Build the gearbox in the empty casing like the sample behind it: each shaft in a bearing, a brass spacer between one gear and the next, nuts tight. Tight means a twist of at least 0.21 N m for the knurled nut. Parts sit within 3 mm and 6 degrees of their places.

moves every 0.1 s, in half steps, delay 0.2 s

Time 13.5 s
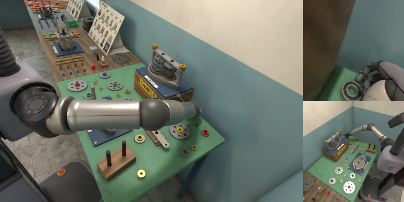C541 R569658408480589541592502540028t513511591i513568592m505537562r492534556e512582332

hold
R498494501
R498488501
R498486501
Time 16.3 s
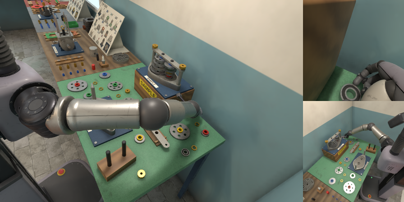C541 R569656408481589541592502540018t514517591i514559592m505537554r492535549e512581332

R498476501i502488496
R498456501t500509497i501490497r500501499
R498436501t500507497i501492497m500500499
R498416501t500507498
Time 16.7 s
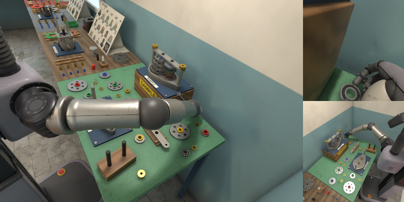C541 R569653408480589541592502540019t514517591i514559592m505538554r492536548e512579331

R498414501
R498424499r500500499
R498446501
hold
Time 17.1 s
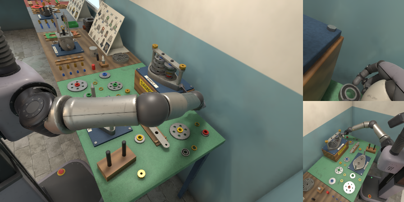C541 R569640408481589541592501540018t514517591i514559592m505538553r492536547e510573328

R498488501
hold
hold
R486498489
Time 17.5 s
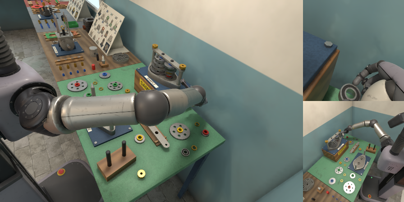C541 R569637408480589541592502540018t514517591i514559592m505538553r492536547e510571327

R477498478
R466496462
R460496456
R461496460
